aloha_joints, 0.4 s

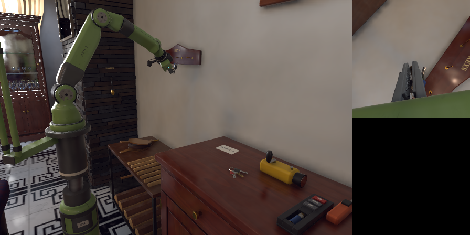R joints -49 25 91 55 30 -32, 319 502 1140, 19 80 -57, -49 58 65, 8. Camera 605 -741 1216, -20 94 -26, 98 20 1
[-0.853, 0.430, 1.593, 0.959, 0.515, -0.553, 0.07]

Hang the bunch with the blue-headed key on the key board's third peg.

[-0.900, 0.503, 1.440, 0.866, 0.619, -0.712, 0.00]
